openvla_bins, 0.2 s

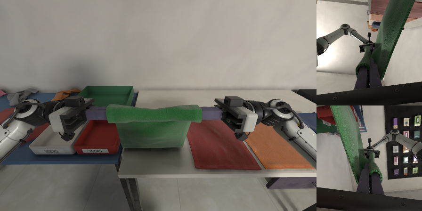R 63 21 354, -100 0 0, 0 34 -94, 3. L -83 21 351, 100 1 0, 0 -35 94, 3. Base. Head 0 34. Camera 1302, 0 -83 -56

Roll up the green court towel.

128 128 128 185 127 127 0 128 128 128 185 128 128 0 128 128 128 128 128
